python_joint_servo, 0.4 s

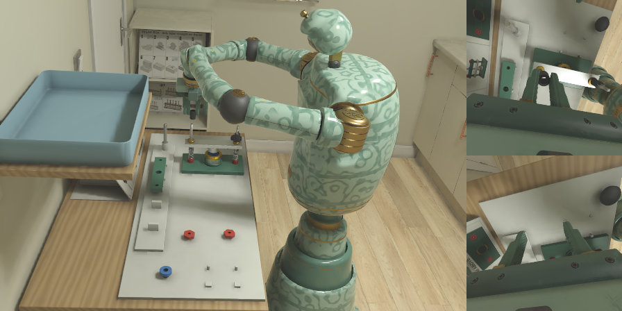R joints 90 54 -81 102 -131 116 99, 480 -286 142, 0 0 -100, -100 0 0, 64. L joints 103 -3 -84 67 130 -100 12, 487 -119 222, 0 -25 -97, -100 0 0, 19. Torso joints 348. Base. Camera 474 1469 964, -7 -86 -50, -100 5 7
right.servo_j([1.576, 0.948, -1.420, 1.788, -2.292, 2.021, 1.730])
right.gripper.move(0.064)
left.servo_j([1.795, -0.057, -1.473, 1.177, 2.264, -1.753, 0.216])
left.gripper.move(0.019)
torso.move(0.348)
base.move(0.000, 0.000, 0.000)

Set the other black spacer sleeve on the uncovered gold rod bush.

left.servo_j([1.748, -0.029, -1.486, 1.220, 2.201, -1.712, 0.203])
left.gripper.move(0.010)
